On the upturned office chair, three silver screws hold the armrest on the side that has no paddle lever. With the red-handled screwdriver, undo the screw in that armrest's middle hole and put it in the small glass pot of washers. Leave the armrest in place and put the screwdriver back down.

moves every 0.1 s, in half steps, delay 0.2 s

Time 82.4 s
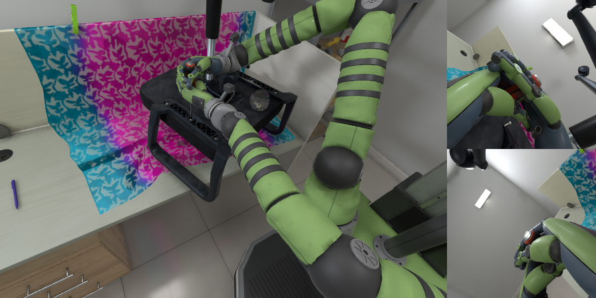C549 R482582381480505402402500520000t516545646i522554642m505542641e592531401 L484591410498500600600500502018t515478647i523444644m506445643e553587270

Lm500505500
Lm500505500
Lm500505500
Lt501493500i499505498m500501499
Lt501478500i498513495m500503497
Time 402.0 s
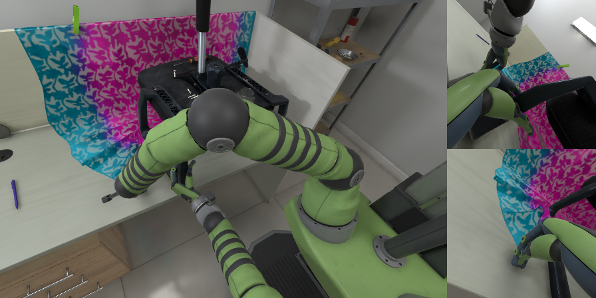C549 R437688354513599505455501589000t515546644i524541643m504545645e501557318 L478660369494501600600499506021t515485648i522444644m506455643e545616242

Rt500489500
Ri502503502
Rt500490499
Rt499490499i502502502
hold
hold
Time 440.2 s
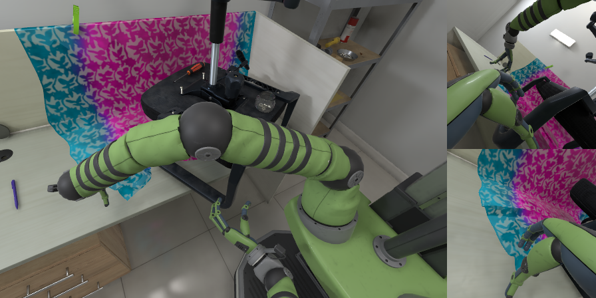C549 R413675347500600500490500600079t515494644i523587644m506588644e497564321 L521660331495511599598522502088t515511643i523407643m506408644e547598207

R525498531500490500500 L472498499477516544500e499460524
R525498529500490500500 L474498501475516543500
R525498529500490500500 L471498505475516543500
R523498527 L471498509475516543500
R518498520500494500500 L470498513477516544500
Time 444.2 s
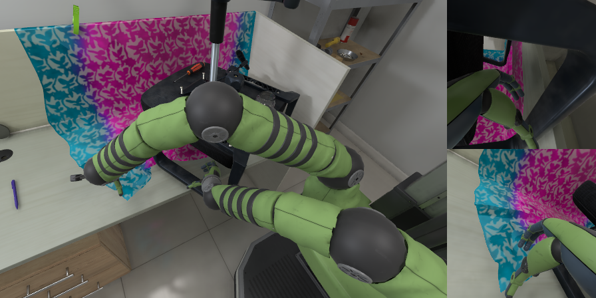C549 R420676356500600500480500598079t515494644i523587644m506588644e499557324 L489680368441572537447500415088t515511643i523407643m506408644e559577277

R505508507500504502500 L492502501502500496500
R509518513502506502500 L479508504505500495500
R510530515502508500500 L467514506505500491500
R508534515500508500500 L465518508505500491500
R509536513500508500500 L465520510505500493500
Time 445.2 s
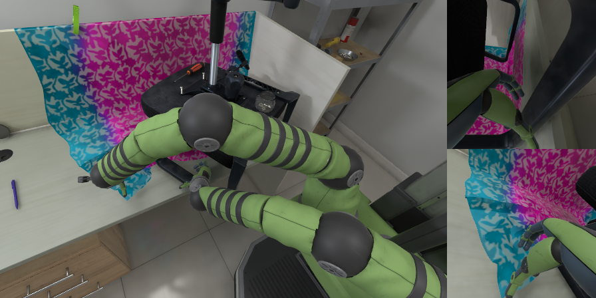C549 R421686360500600500487500599079t515494644i523587644m506588644e496564323 L480686371445574540447507415086t515510643i523408643m506409644e558592281

L489514509t500496501i500503500
R502508500 Lt500493502i500505500m500502500
Lt500499500i500501500m500501500
Lt500496501i500503500m500502500
Lt500496501
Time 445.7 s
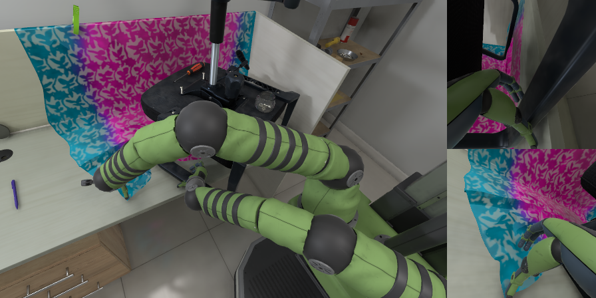C549 R421689360500600500487500599079t515494644i523587644m506588644e495567323 L477689373446574540447507415074t515504645i523416644m506414644e558598283

Lt500494501i500503499m500503499
Li500503500m500503500
Lt500495501i500503500
Lt500495501m500502500
hold
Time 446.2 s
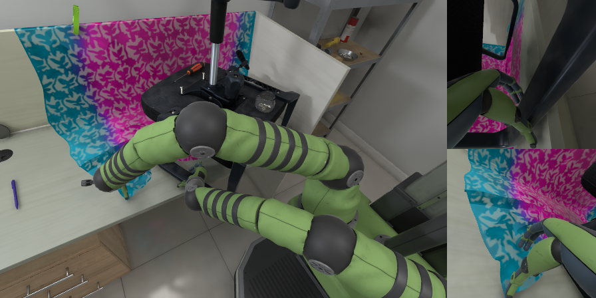C549 R421690360500600500487500599079t515494644i523587644m506588644e495567323 L477689372446574540447507415069t515502645i523419644m506417643e558599283

hold
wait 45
R502500498
R502502498
R502506498
R502506500t500502500i500497500m500497500
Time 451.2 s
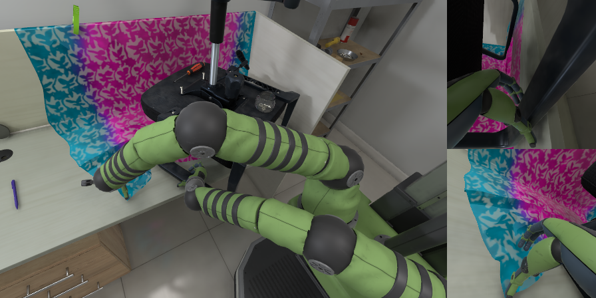C549 R421690360500600500487500599079t515494644i523587644m506588644e495567323 L477689372445574540447507415066t515501645i523421644m506419643e558599283

Rt500504501i500495500m500495500
Rm500495500
R504502498t500504501i500495500m500495500
R504504498i500495500m500495500
Rt500504501i500495500m500495500
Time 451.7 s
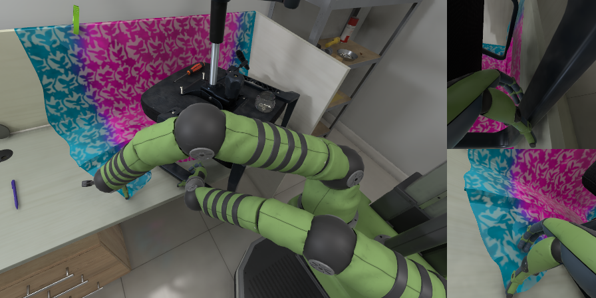C549 R421691360500600500487500599071t515497645i523583644m506582644e494568323 L477689372445574540447507415066t514501645i523421644m506419643e558599283

Ri500495500m500495500
R502506498t500504501i500495500m500495500
Ri500495500m500495500
Ri500495500m500495500
R504504498t500504501i500495500m500495500
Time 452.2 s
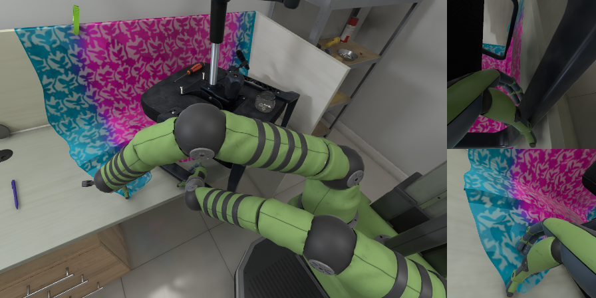C549 R421691360500600500487500599062t515498645i523576644m506574644e494568323 L477689372445574540447507415066t514501645i523421644m506419643e558599283

Ri500495500m500495500
Rt501500500i500495500m500495500
R504506498i500495500m500495500
Ri500495500m500495500
Ri500495500m500495500
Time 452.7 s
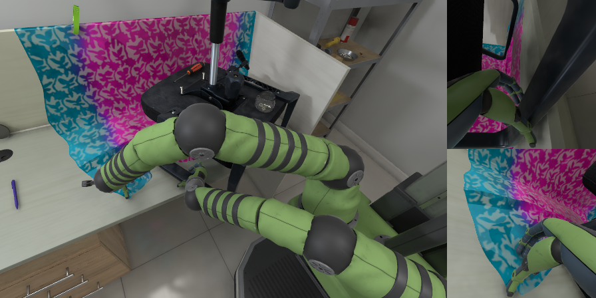C549 R421691360500600500487500599055t515498645i523569644m506567644e494568323 L477689372445574540447507415066t514501645i523421644m506419643e558599283

R504504498i500496500m500495500
Ri500496500m500495500
Ri500496500m500495500
Ri500496500m500495500
R504506496i500496500m500495500
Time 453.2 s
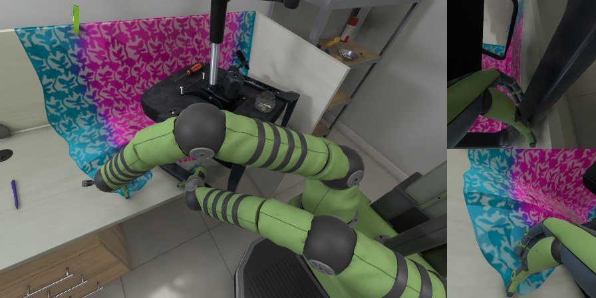C549 R421691360500600500487500599048t515498645i523562643m506559644e494568323 L477689372445574540447507415066t514501645i523421644m506419643e558599283

Ri500496501m500495500
Ri500496501m500495500
R504504496i500496500m500495500
Ri500496500m500495500
R502506496500500500500i500496500m500495500
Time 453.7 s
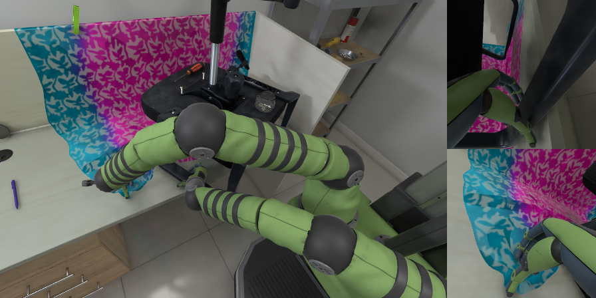C549 R421691360500600500487500599041t515498645i523555643m506551644e494568323 L477689372445574540447507415066t514501645i523421644m506419643e558599283

Ri500496501m500495500
Ri500496501m500495500
R504504496i500496500m500495500
Ri500496500
Ri500496500
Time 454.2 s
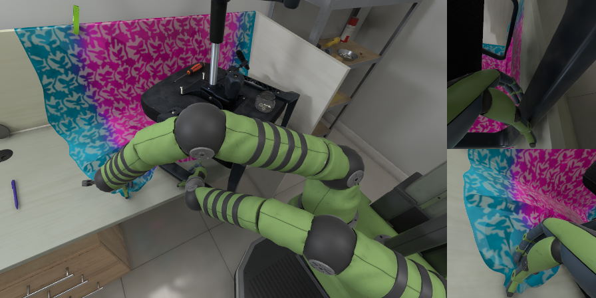C549 R421691360500600500487500599033t515498645i523548643m506543644e494568323 L477689372445574540447507415066t514501645i523421644m506419643e558599283

Ri500496501
Ri500496501
Rt500507502i499498499m500498499
Rt500521504i497492495m500493497
R504506498t501535503i495486490m499490494
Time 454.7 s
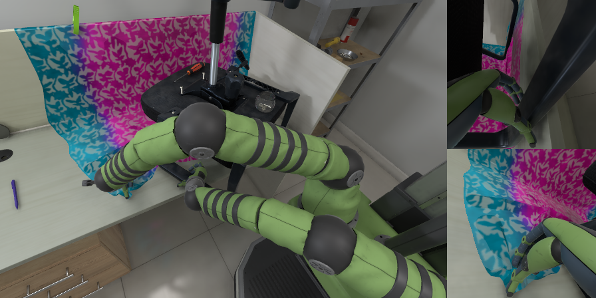C549 R421691360500600500487500599027t515499645i522540643m506540643e494568323 L477689372445574540447507415066t514501645i523421644m506419643e558599283

Rt502538502i496485490m499491494 Lt501494501i500503499m500502500
Rt502534500i496489494m500495497 Li500503500
R504506502t502534500 Li500502500m500502500
Ri496487493
Rt503533499
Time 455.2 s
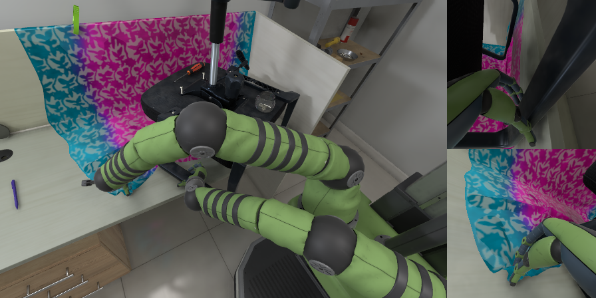C549 R421690359500600499487501599005t513514647i521534639m505533639e494568323 L477689372445574540447507415063t514500645i523423643m506421643e558599283

hold
hold
hold
L502498500
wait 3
Lt500496501
Lt500499500
Lt500501500i500499500
Lt500502500m500498500
Lt500502500i500498500m500497500
Lt501502500i500497500m500497500
